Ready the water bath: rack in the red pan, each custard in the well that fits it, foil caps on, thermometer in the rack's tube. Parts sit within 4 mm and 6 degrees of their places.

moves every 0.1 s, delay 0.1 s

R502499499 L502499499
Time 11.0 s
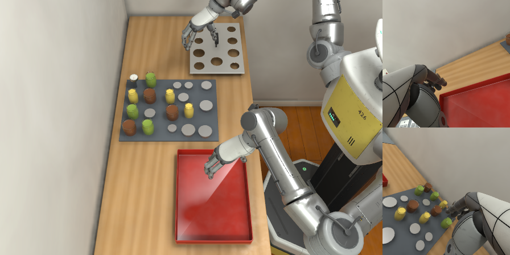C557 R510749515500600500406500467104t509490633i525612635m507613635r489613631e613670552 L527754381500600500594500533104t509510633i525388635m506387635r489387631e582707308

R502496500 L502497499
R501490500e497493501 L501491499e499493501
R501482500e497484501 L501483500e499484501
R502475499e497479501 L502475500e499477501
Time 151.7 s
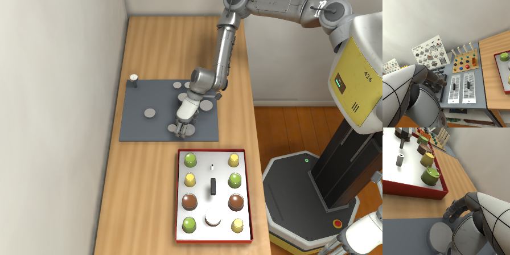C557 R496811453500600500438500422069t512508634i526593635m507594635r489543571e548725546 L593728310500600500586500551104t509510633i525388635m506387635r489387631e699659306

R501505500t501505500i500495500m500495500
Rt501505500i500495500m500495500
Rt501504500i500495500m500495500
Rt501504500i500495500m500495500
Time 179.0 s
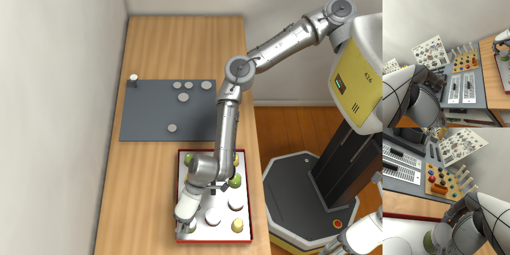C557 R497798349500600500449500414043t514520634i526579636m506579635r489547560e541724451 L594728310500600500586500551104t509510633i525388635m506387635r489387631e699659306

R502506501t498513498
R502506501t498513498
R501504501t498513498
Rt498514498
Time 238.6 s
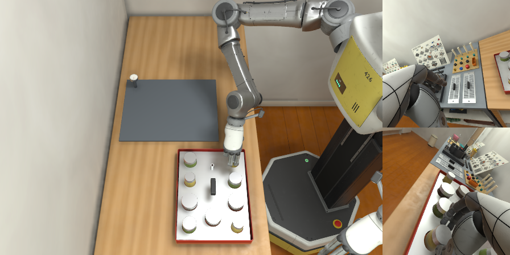C557 R540799413500600500478500402037t514522634i526575635m507574635r488547560e535720521 L594728310500600500586500551104t509510633i525388635m506387635r489387631e699659306

R500494501t499492500i500510500m500511500r500499505
R500486501t499496500m500508500r501499506
R493481506500501500500t500499500r501499506
R481480513500503500500t500501500
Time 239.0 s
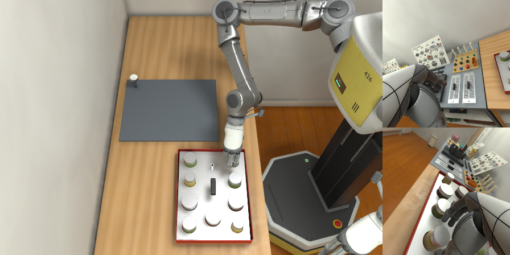C557 R540797413500600500478500402056t513514634i526585636m507586635r489545565e534719521 L593728310500600500586500551104t509510633i525388635m506387635r489387631e699659306

R468483521500505500500r500499504
R459486526500507500500r500499502
R455490530500509500500
R453493532500510500500e505478516
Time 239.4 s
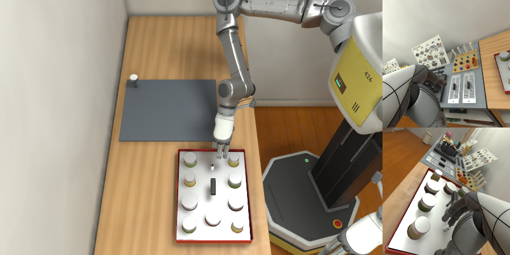C557 R528790420500600500472500404056t513515634i526586635m507587635r489544571e535709528 L594728310500600500586500551104t509510633i525388635m506387635r489387631e699659306

R454495533500510500500e505482514
R455496533500510500500e506485514
R456497535500511500500
R456497536501512501500
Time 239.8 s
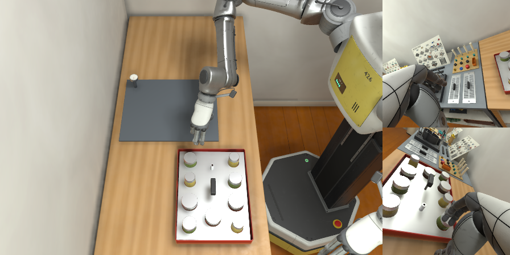C557 R509788433501600500459500409056t513515634i526586635m507587635r489543571e538702535 L594728310500600500586500551104t509510633i525388635m506387635r489387631e699658306

R457497537501512501500
R458498538500512500500
R459499539500512500500
R460499539500513501500
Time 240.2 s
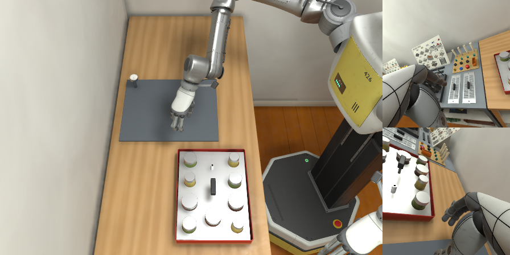C557 R490787447501600500444500417056t513515634i526586635m507587635r489543571e541698540 L594728310500600500586500551104t509510633i525388635m506387635r489387631e699659306

R461499540500513501500e502495503
R461499541500513501500
R462499542501512501500
R463500542501512501500
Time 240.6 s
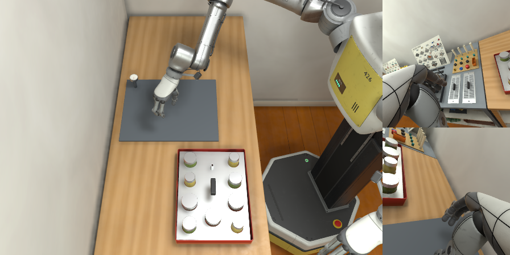C557 R474787464501600499430500429056t513515634i526586635m507587635r489543571e542696542 L593728310500600500586500551104t509510633i525388635m506387635r489387631e699659306

R464500543500512501500
R465501544500512500500
R466501545501511500500
R467501545501511501500e494503491
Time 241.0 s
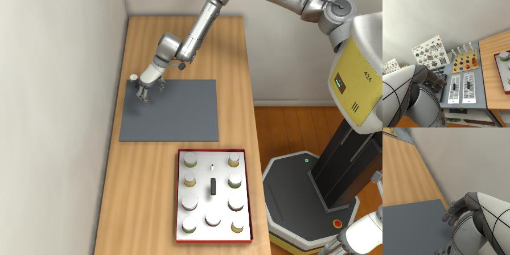C557 R460788479500600499420500440056t513515634i526586635m507587635r489543571e542695542 L593728310500600500586500551104t509510633i525388635m506387635r489387631e699659306

R468502546501510501500
R468503547501510501500
R471505546501508501500
R473508543501507500500
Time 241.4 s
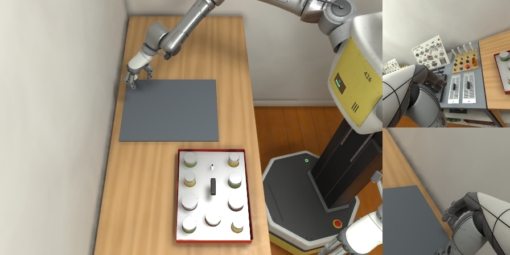C557 R445789500500600499411500454056t513515634i526586635m507587635r489543571e540698539 L593728310500600500586500551104t509510633i525388635m506387635r489387631e699659307

R480511535501506500500
R489514521
R496512509
hold
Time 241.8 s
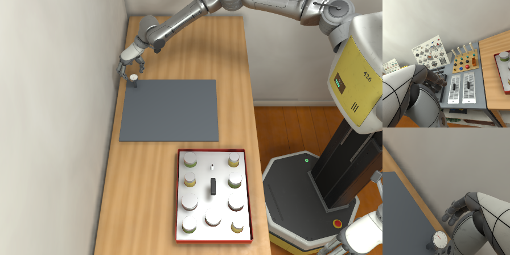C557 R436793514501600500408500461056t513515634i526586635m507587635r489543571e539708536 L593728310500600500586500551104t509510633i525388635m506387635r489387631e700659307

hold
hold
hold
hold
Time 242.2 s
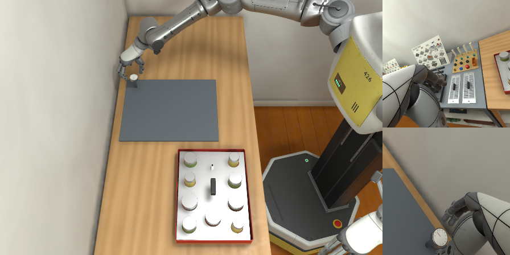C557 R435795515500600500408500461056t513515634i526586635m507587635r489543571e538710535 L594728310500600500586500551104t509510633i525388635m506387635r489387631e700659307

hold
R502499499
R502499498
hold
hold
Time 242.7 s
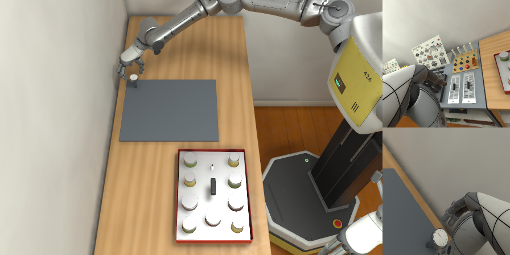C557 R435795515500600500408500461056t513515634i526586635m507587635r489543571e538710535 L593728310500600500586500551104t509510633i525388635m506387635r489387631e699659307

hold
R501505501t500502500i500498500m500498500
R501511502t501505500i500495500m500495500
R501513502t501505500m500495500
R501510501t501505500i500495500m500495500
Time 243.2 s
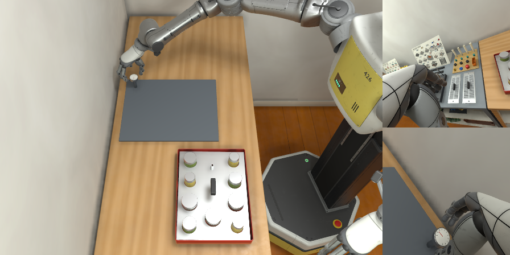C557 R435797515500600500408500461052t513517634i526584636m507585635r489543571e538712534 L594728310500600500586500551104t509510633i525388635m506387635r489387631e700659307

R502505500t501504500i500495500m500495500
R502501500t501504500i500495500m500495500
Rt501504500i500495500m500495500
Rt501504500i500495500m500495500
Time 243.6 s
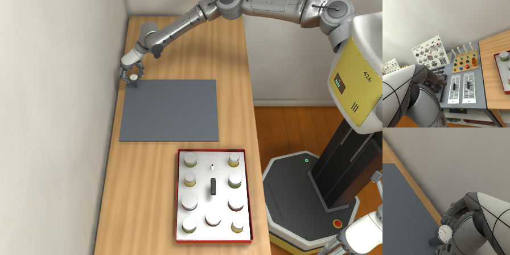C557 R435800515500600500408500461040t514522634i526577636m507578635r489543571e538715533 L593728310500600500586500551104t509510633i525388635m506387635r489387631e700659307

Rt501504500i500494500m500495500
Rt500499500i500494500m500498500
Rt500504499i499498499m500498499
Rt501510498i499498499m500497498r500500498
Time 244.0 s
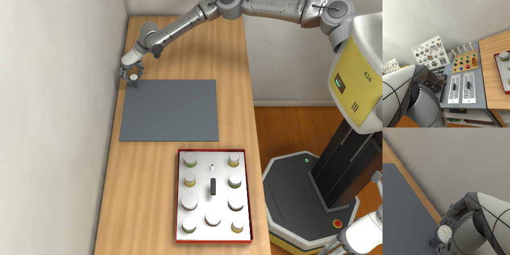C557 R435800515500600500408500461034t514524635i526572636m507574636r489543571e538715532 L593728310500600500586500551104t509510633i525388635m506387635r489387631e699659307

Rt501516497i499496499m500495498r500500497
R502497500t501514497r500500497
R502491500t501513497i499493498m500493498r500500497e499493499
R501482500t501513497i499492498r500500497e499487501
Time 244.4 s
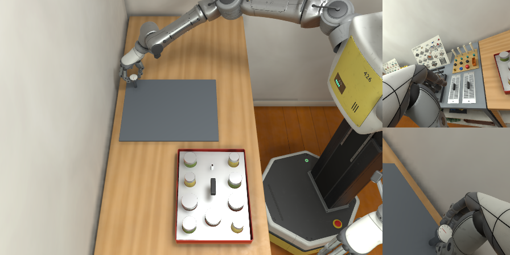C557 R435800515500600500408500461032t515526634i526573636m507574635r489544569e538714533 L593728310500600500586500551104t509510633i525388635m506387635r489387631e700659307

R501473500t501512497r500500497e500483505
R502468499t501513497i499493498r500500497e503479508
R504467498t501513497r500501497e504477509
R507468493t501513497r500501497e503475509
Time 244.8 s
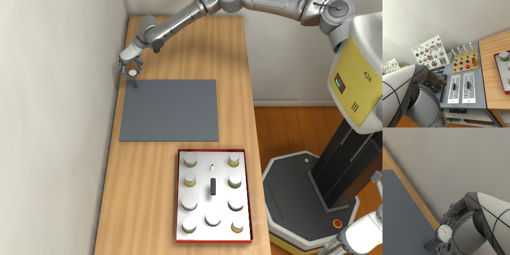C557 R435791515500600501408500461031t515526634i526573635m507573635r490544565e539707536 L593728310500600500586500551104t509510633i525388635m506387635r489387631e700659307

R514473483t501513497e505470508
R523479472t501513497r500501498e506468509
R531483462t501513497
R536487456t501513497r499501499
